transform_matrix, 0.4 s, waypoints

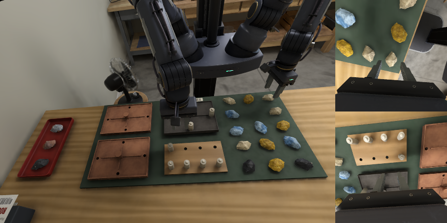R 533 -205 119, 0 0 -100, 0 -100 0, 33. L 342 200 62, 0 0 -100, -99 -17 0, 53. Base. Camera 875 -195 615, -64 -8 -77, 0 99 -11
right matrix: 1.000 0.005 0.001 0.533 0.005 -1.000 0.000 -0.205 0.001 0.000 -1.000 0.119; gripper: 0.033
left matrix: 0.170 -0.985 -0.003 0.342 -0.985 -0.170 0.001 0.200 -0.002 0.002 -1.000 0.062; gripper: 0.053
base: 0.000 0.000 0.000

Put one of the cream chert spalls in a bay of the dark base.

right matrix: 1.000 0.005 0.003 0.574 0.005 -1.000 -0.001 -0.247 0.003 0.001 -1.000 0.085
left matrix: 0.170 -0.985 -0.003 0.342 -0.985 -0.170 0.001 0.200 -0.002 0.003 -1.000 0.062
